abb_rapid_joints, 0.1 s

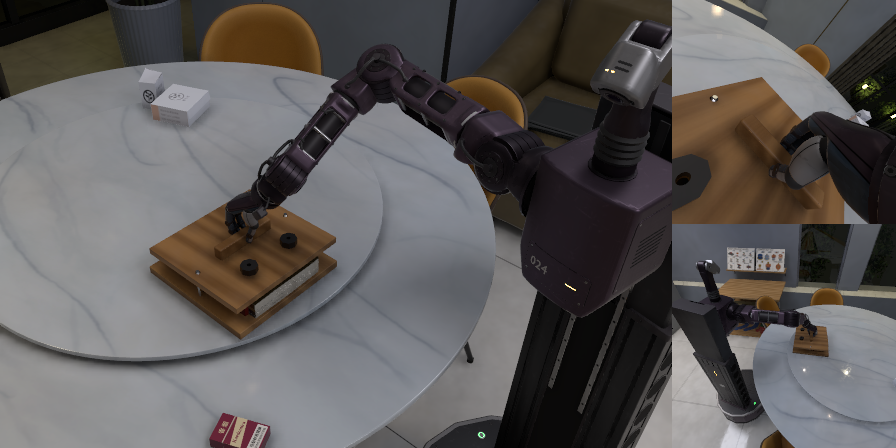R joints 10 99 -42 102 46 -52 102, 368 -556 100, 6 1 -100, 40 -92 1, 16, tips 12 24 104, 16 54 105, 3 52 105, -11 50 102, -24 48 91. Torso joints 659. Base. Camera 871 421 1020, -47 -62 -63, -80 59 2
MoveAbsJ [9.8,99.2,-41.8,102.1,46.5,-52.3,102.5], vmax, fine, tool0;
g_MoveTo 16.0;
Set_thumb [12.1,24.0,104.2];
Set_index [16.1,53.5,105.4];
Set_middle [3.3,51.6,105.2];
Set_ring [-10.6,49.6,102.3];
Set_little [-24.5,47.7,91.3];
Set_torso [658.7];
Set_base [0.0,0.0,0.0];

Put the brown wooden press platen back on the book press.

MoveAbsJ [9.5,98.2,-41.9,101.5,45.6,-52.1,102.7], vmax, fine, tool0;
g_MoveTo 0.8;
Set_thumb [13.9,60.9,85.2];
Set_index [16.6,32.8,96.6];
Set_middle [3.7,41.4,101.1];
Set_ring [-10.2,45.8,101.1];
Set_little [-24.3,47.3,91.2];
Set_base [-0.2,0.0,0.0];
